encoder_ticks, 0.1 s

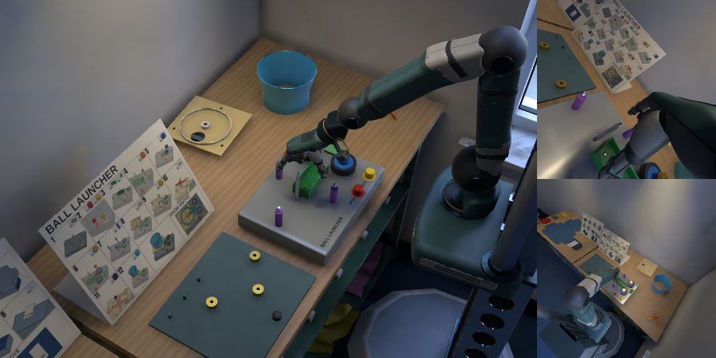R joints -12 -2 137 8 0, 466 102 994, 0 0 -100, 98 21 0, 71, tips 15 -12 123, 16 104 124, 6 44 74. Torso joints 602. Base. Camera 52 1210 2249, 28 -62 -74, -91 -42 0
1911,2028,3603,2139,2048,71,15,-12,123,16,104,124,6,44,74,602,0,0,2048

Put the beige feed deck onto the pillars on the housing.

1930,2057,3560,2151,2033,48,15,5,124,15,91,126,6,43,75,602,0,0,2048
